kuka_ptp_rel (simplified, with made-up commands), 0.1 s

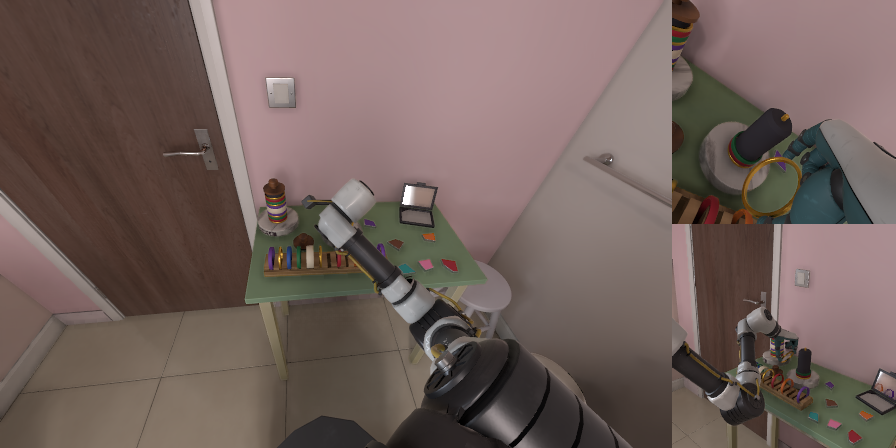R joints 16 38 112 1 -92 45, 478 -481 171, 8 -19 -98, 71 -67 19, 42, tips 15 8 125, 15 86 125, 6 45 63, -10 42 56, -22 41 51. Torso joints 302. Head -41 38. Camera 90 -62 650, 55 -52 -66, -66 -75 4

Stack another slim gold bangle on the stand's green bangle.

PTP_REL {A1 -1.05, A2 4.31, A3 -0.59, A4 5.61, A5 3.72, A6 4.74}
GRIP(27.2)
